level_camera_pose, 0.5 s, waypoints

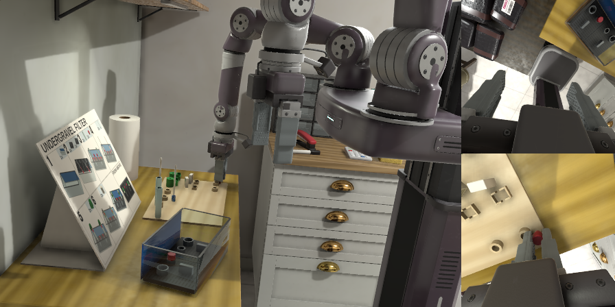R 10 487 1413, 0 100 1, 30 0 96, 15. L 83 186 711, 1 100 0, -27 0 96, 94. Base. Camera 519, 3 28 96, 100 -9 0
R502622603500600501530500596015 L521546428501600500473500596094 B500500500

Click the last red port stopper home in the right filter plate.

R502614602500600501530500596000
